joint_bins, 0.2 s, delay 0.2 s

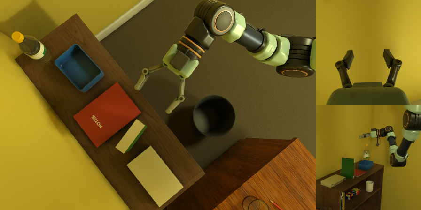R joints 50 28 98 62 -79 -47, 519 -303 394, 94 23 -26, -24 97 0, 80. Torso joints 486. Base. Camera 569 -234 1058, -7 -8 -99, -78 63 1

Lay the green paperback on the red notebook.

128 130 129 128 127 131 212 115 128 128 128
